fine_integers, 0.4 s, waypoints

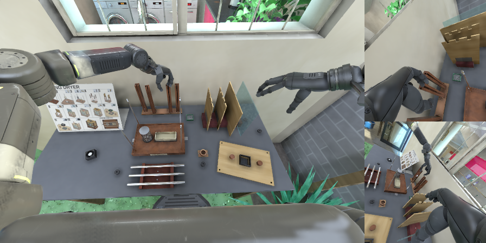R 386 -346 375, 12 17 -98, 56 80 21, 96, tips 15 -12 123, 21 106 124, 4 106 125, -13 107 122, -28 104 102. L 610 66 272, 1 0 -100, -72 70 -1, 39, tips 15 -20 124, 24 -74 125, 6 -74 125, -10 -40 66, -21 -39 59. Base. Head -2 54. Camera 66 -4 712, 58 -2 -81, -3 -100 0
38597,-34607,37451,9157,29201,3075,9600,1501,-1206,12306,2110,10566,12423,396,10634,12532,-1254,10671,12162,-2815,10438,10222,61022,6583,27195,-12176,28870,-108,3914,1531,-1986,12432,2368,-7420,12548,578,-7379,12511,-971,-3984,6592,-2070,-3925,5919,0,0,0,-337,9412

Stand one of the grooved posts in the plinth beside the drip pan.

38581,-34612,37415,9159,29205,3078,9600,1492,-1200,12307,2113,10562,12425,393,10631,12533,-1256,10666,12164,-2816,10434,10224,64945,6045,29658,-18014,25473,-275,3843,1530,-2008,12431,2366,-7427,12546,581,-7442,12515,-977,-3974,6587,-2130,-3877,6001,-18,17,2,-349,9406
